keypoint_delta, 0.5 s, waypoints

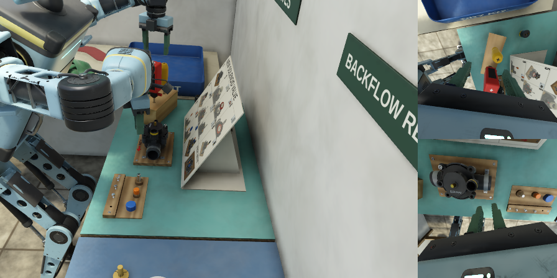R -165 576 934, 1 100 0, 33 0 -94, 20. L -158 453 1285, 0 100 0, 94 0 -34, 69. Base. Camera 703, 4 54 84, 100 -8 0

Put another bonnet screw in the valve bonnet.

R458565316509499501487499496 L500500500496500501504500498 B500500500
